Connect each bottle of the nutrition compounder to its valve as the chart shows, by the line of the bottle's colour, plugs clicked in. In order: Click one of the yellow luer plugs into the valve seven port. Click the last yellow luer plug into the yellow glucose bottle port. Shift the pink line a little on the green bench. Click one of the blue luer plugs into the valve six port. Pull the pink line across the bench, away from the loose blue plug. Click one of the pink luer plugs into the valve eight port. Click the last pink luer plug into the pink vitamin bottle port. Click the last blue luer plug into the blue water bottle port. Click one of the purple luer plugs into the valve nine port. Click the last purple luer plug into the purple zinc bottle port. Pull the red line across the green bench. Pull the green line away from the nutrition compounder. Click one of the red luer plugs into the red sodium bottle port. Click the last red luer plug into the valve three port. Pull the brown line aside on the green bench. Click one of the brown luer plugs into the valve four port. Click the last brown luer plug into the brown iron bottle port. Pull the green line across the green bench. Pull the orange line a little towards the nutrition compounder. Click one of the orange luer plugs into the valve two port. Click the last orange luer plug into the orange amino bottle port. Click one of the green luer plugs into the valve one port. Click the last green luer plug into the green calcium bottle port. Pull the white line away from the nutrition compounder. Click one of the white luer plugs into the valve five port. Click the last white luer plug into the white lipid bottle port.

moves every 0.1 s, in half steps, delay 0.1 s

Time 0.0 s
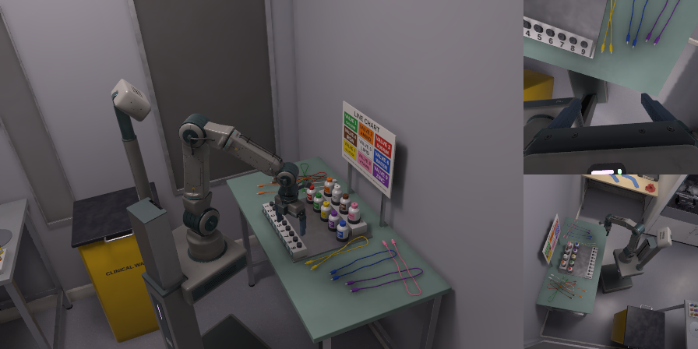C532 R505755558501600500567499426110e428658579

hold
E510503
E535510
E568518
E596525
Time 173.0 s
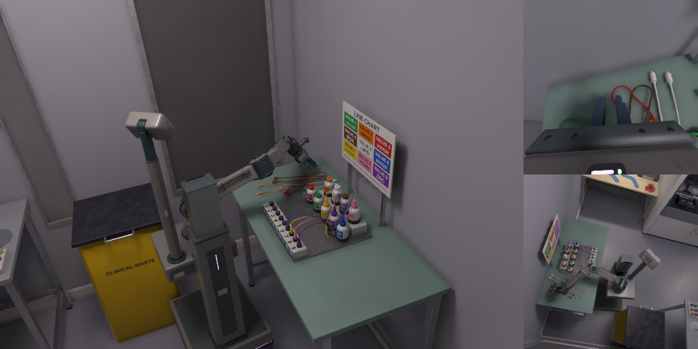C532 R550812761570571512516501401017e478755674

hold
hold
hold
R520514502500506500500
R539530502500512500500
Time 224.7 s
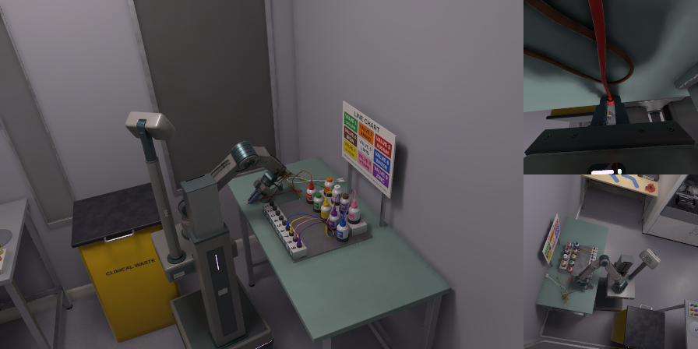C532 R456824700432571481527500404013e461727654

R500488500498502482500
R498478501497502472500
R498472501497500465500
R498466501495500461500
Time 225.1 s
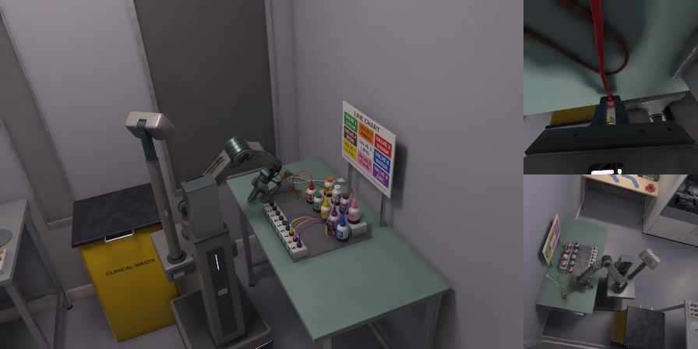C532 R456821701442580481525495403013e454721655

R497464499497500461500e408436510
R497462499497498461500e400440511
R499460496497496461500e391446516
R499458496499494460500e382450521
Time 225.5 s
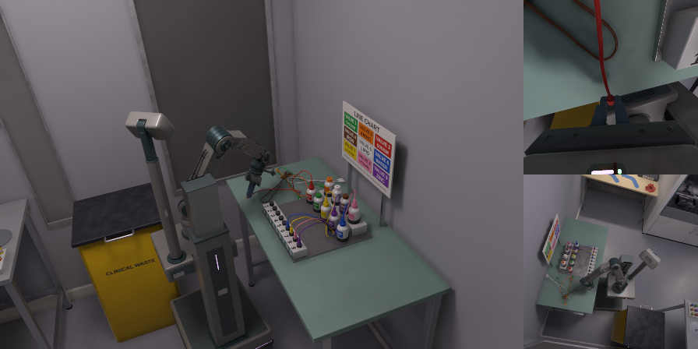C532 R456813700467592478523486404013e435707657

R501458496499492460500e373456524
R504456492502490461500
R505454490502486463500
R508454487505484465500
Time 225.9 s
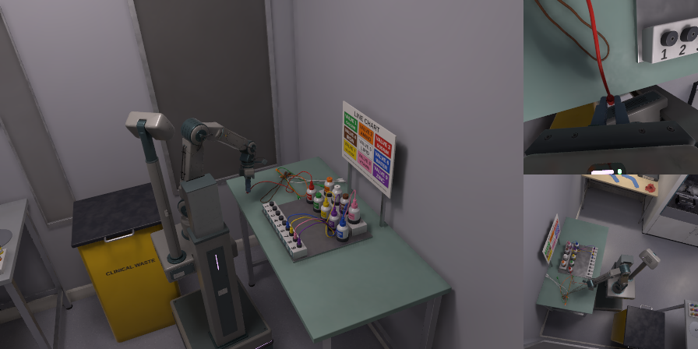C532 R456803699499597478525479405013e401697665

R513454483506480466500
R520456478509478470500
R525460473512474473500
R530464469515472476500
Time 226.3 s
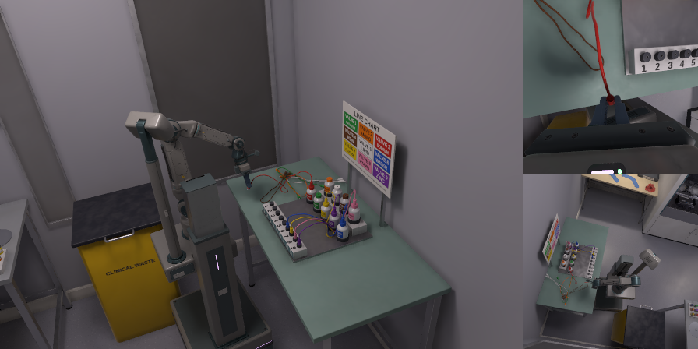C532 R460794694524596486535478409013e373699672

R533468466516470480500
R538476462518470483500
R541482459521468487500
R544488456522468490500
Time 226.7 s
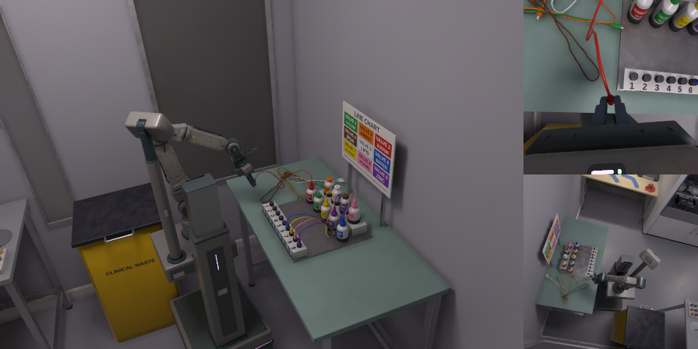C532 R466789688536593502549483415013e366700668

R543492454523468492500
R545496453523470494500
R545500451526470495500
R548502448527470497500e577488484
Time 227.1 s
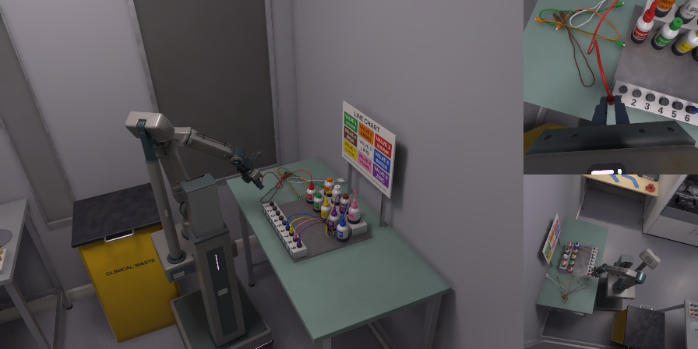C532 R475787678537589526566494426013e372698659

R548506448527470499500
R550508447527472499500
R547512446528472497500
R545518440529472492500
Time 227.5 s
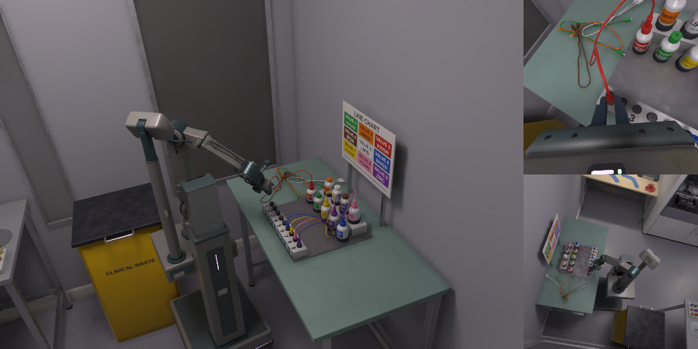C532 R485789667530582550580506441013e391696657

R543526441525474487500
R531532454513480483500
R516534471499486479500
R502538489495494485500
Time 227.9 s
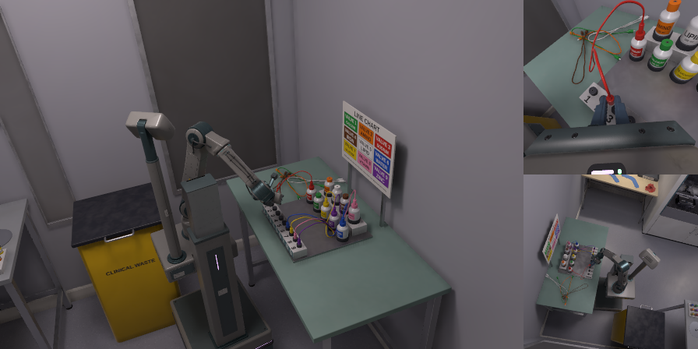C532 R493794656527571565590505456013e415699655

R501538497
R502526499499500498500
R498510501
R498500501500500500500
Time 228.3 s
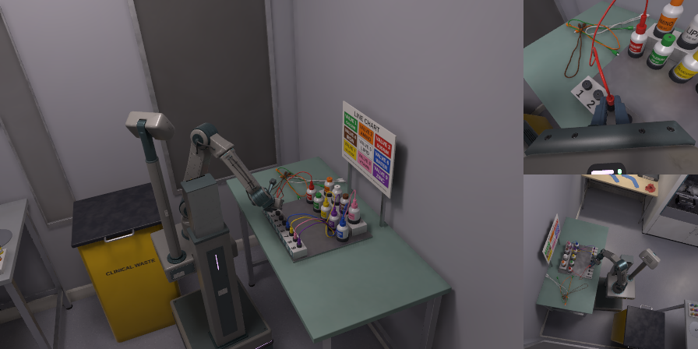C532 R493801655530571564591500458013e420701655

hold
hold
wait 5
R500502500
R499506498
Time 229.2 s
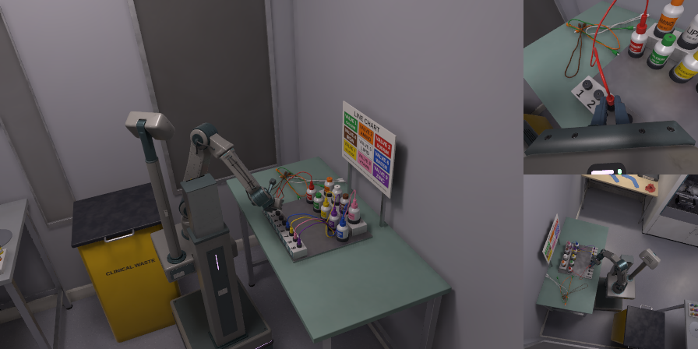C532 R493801655530571564591500458013e420701655

R497510499
R498514501
R500516500
R500518500
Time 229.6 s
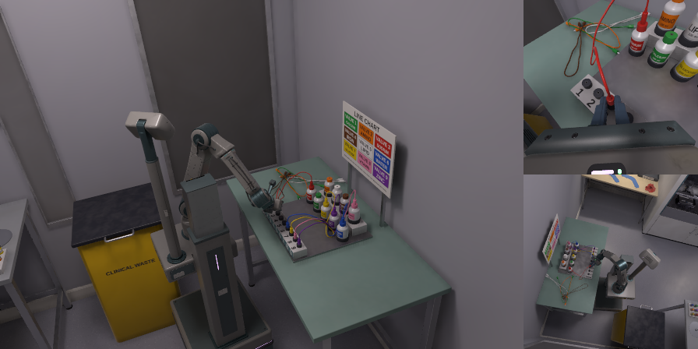C532 R492802655530571564591500458013e421701654

R500518500
R500514500
hold
hold
